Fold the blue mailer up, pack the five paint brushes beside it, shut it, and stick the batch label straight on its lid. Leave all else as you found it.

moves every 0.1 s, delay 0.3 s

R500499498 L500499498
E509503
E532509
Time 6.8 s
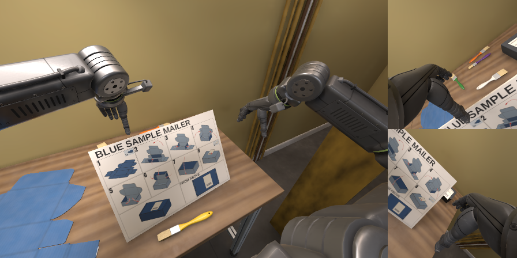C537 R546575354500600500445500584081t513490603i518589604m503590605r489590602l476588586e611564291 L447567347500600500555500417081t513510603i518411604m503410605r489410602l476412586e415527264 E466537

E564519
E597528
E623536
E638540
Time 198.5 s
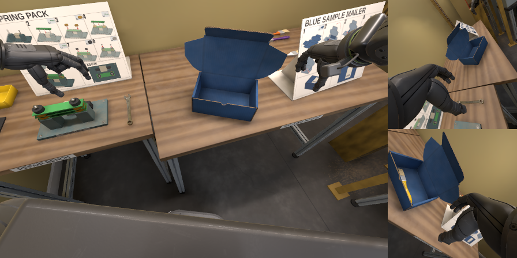C558 R573567333523597511481494598059t513503605i520575605m505575605r491534555l482533550e622523253 L425566326513598512430518431060t512497605i520425606m505424606r492466555l482467550e371553245 E506557

R500476499e500476500 L501475499e500476501
R500477499e500477501 L501477498e500476501
R500477499e500477501 L500477498e500476500
R501477499e500477500 L500477498e500476500
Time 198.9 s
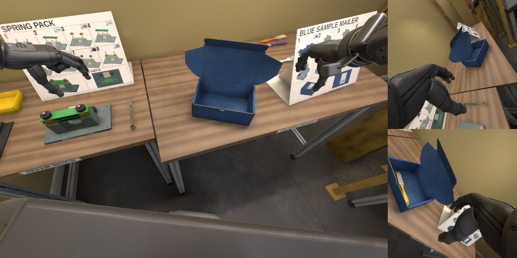C558 R573567333523597511481494598059t513503605i520575605m505575605r491534555l482533550e622523252 L425566326513598512430518431060t512497605i520425606m505424606r492466555l482467550e371553245 E506557

R501477499e500478500 L500477499e500477501
R500478498e500478500 L500478499e500478501
R500481498e501479501 L500481499e500479500
R500486499e501481501 L500486499e500481499
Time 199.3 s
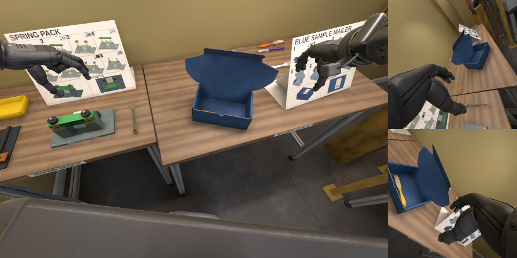C558 R573567333523597511481494598059t513503605i520575605m505575605r491534555l482533550e622523253 L425566326513598512430518431060t512497605i520425606m505424606r492466555l482467550e371553245 E506557

hold
hold
hold
hold
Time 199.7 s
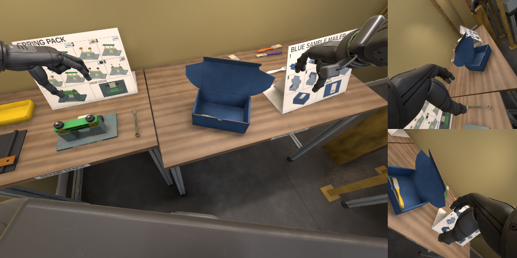C558 R573569333523597511481494598059t513503605i520575605m505575605r491534555l482533550e622524253 L425568326513598512430518431060t512497605i520425606m505424606r492466555l482467550e371555244 E506557

B500499501
B501496503
B503490508
B505484513
B506478517
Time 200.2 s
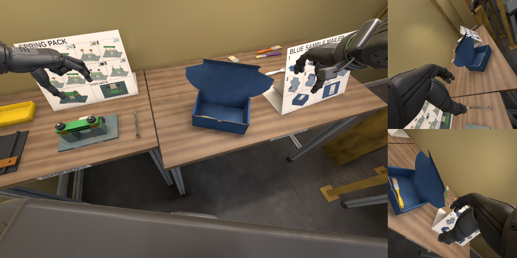C558 R573569334523597511481494598059t513503605i520575605m505575605r491534555l482533550e622525253 L425568326513598512430518431060t512497605i520425606m505424606r492466555l482467550e371555244 E506557

R504501499500500501500 B508472521
B510466526
B512461531
B513457534
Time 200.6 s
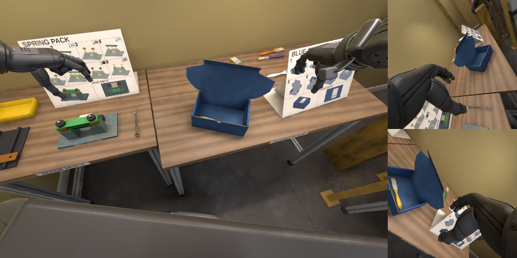C558 R574569334523597511481494598059t513503605i520575605m505575605r491534555l482533550e623525253 L425568326513598512430518431060t512497605i520425606m505424606r492466555l482467550e372555244 E506557

B514453538
B516448541
B518444544
B519441547
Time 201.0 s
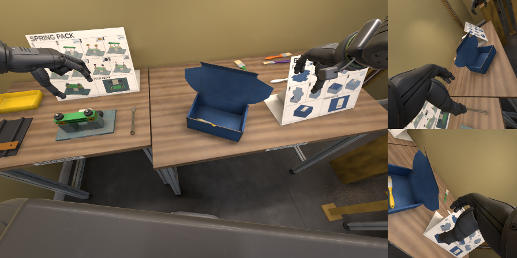C557 R573569334522597511481494598059t513503605i520575605m505575605r491534555l482533550e625525255 L425568326513598512430518431060t512497605i520425606m505424606r492466555l482467550e373555243 E506557

B519438549
B520436551
B521434552
B522432554
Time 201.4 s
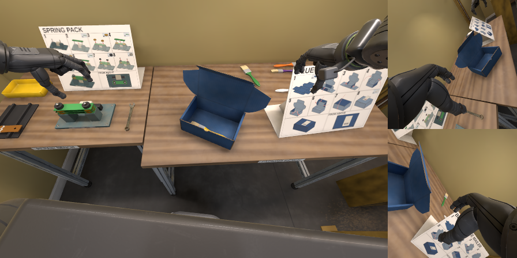C557 R573569334522597511481494598059t513503605i520575605m505575605r491534555l482533550e625525256 L425568326513598512430518431060t512497605i520425606m505424606r492466555l482467550e374555243 E506557

B523431555
B523431555
B522431555
B522431554
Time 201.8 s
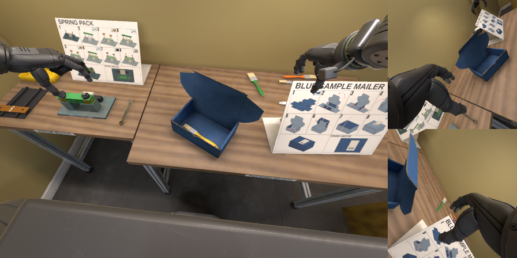C557 R573569334522597511481494598059t513503605i520575605m505575605r491534555l482533550e626525257 L425568327513598512430518431060t512497605i520425606m505424606r492466555l482467550e374555243 E506557

B522432553
B521434552
B520437551
B520439549
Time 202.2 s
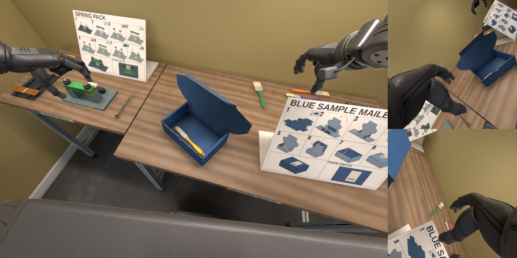C557 R573569334522597511481494598059t513503605i520575605m505575605r491534555l482533550e622525253 L425568326513598512430518431060t512497605i520425606m505424606r492466555l482467550e370555244 E506557

B519442546
B517446543
B515450540
B514453537
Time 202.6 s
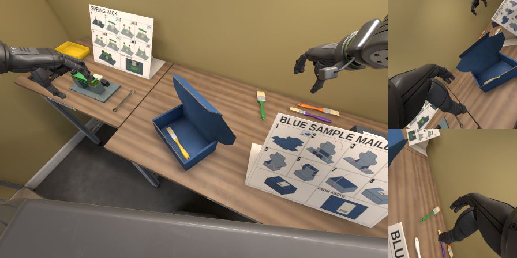C557 R573569334522597511481494598059t513503605i520575605m505575605r491534555l482533550e622525253 L425568326513598512430518431060t512497605i520425606m505424606r492466555l482467550e370555245 E506557

B513458533
B511463529
B509468525
L498500499 B508474520
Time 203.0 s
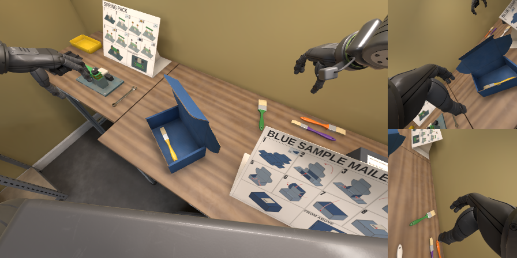C558 R573569333522597511481494598059t513503605i520575605m505575605r491534555l482533550e622525253 L425568326513598512430518431060t512497605i520425606m505424606r492466555l482467550e370555244 E506557

B506480516
B504486512
B502491507
hold
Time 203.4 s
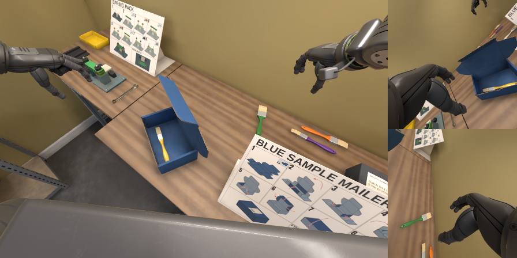C558 R573569333522597511481494598059t513503605i520575605m505575605r491534555l482533550e621525253 L425568326512598512430517431060t512497605i520425606m505424606r492466555l482467550e370555244 E506557

hold
hold
hold
hold
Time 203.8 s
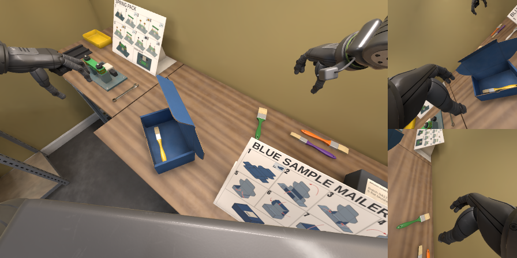C558 R573569333522597511481494598059t513503605i520575605m505575605r491534555l482533550e622525252 L425568326513598512430518431060t512497605i520425606m505424606r492466555l482467550e370555244 E506557

hold
hold
hold
hold
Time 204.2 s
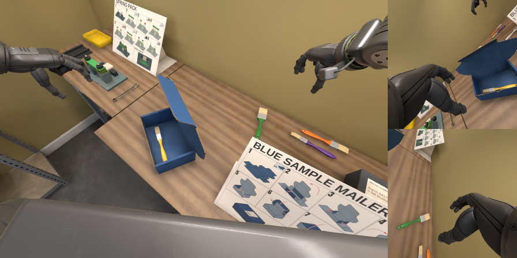C558 R573569333522597511481494598059t513503605i520575605m505575605r491534555l482533550e622525253 L425568326513598512430518431060t512497605i520425606m505424606r492466555l482467550e371555244 E506557

R500509513499482499500e503512504
R501519528498464499500
R503527539497452498500
R504529542498448499500
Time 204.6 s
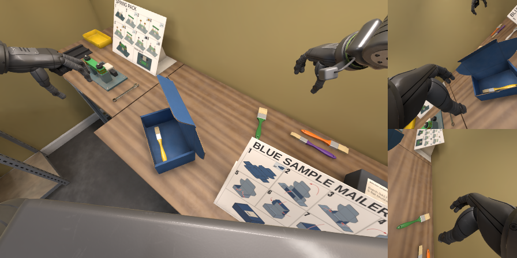C557 R573570334522597511476494597059t513503605i520575605m505575605r491534555l482533550e623526253 L425568326513598512430518431060t512497605i520425606m505424606r492466555l482467550e371555244 E506557

R505531540499447499500
R505533538500449500500
R505541534501461500500
R505549530501475501500
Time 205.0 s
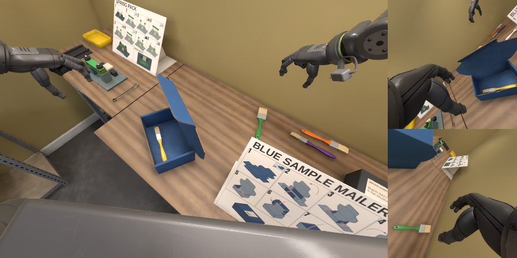C558 R573578346517597516431500573059t513503605i520575605m505575605r491534555l482533550e622530258 L425568326513598512430518431060t512497605i520425606m505424606r492466555l482467550e370555244 E506557

R507559523e486528530
R509566518e488530523
R511570514e489532519
R511571512e487538519
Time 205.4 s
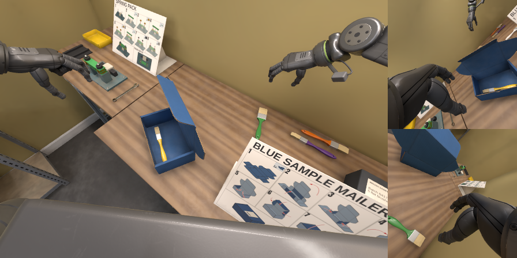C558 R575596359508597521407500536059t513503605i520575605m505575605r491534555l482533550e616541274 L425568326513598512430518431060t512497605i520425606m505424606r492466555l482467550e371555244 E506557

R511572512e484540518
R510568511e481540519
R507548507e485529513
R504525503
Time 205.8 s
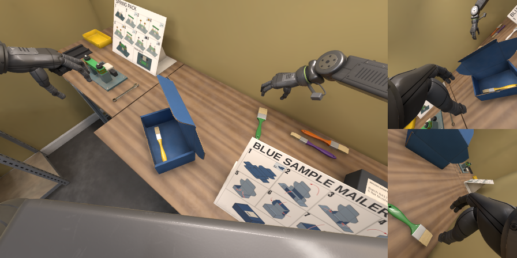C558 R578617364508597521406500535059t513503605i520575605m505575605r491534555l482533550e613549279 L425568326513598512430518431060t512497605i520425606m505424606r492466555l482467550e371555244 E506557

hold
hold
hold
hold
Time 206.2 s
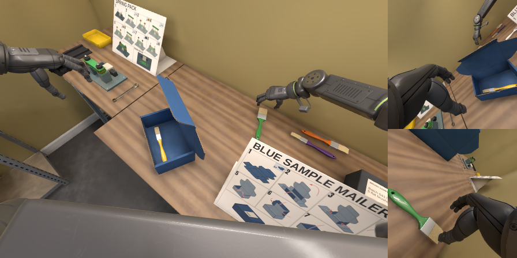C558 R581633367508597522406500535059t513503605i520575605m505575605r491534555l482533550e608560284 L425568326513598512430518431060t512497605i520425606m505424606r492466555l482467550e371555243 E506557

hold
hold
R499499500
hold
